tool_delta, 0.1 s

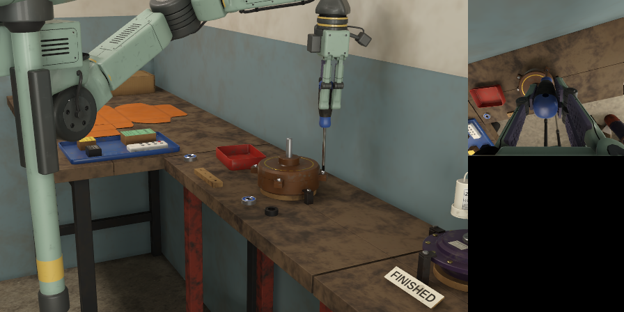R 200 262 1322, -2 100 1, 17 2 -99, 31. Base. Camera 1282, 0 28 96, 100 0 0

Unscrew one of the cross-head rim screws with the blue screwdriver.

R500499502499499441491 B500500500
